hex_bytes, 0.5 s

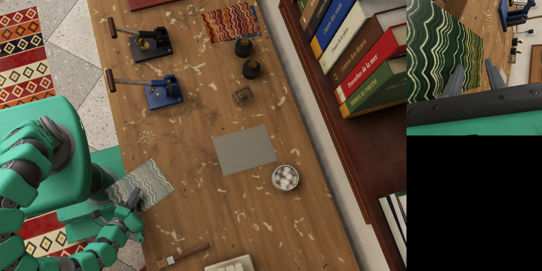R -234 1253 164, 29 50 82, 17 -87 47, 40. Camera 1300, 0 96 29, 100 0 0

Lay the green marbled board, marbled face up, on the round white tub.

84F57A38747380D7F3A21
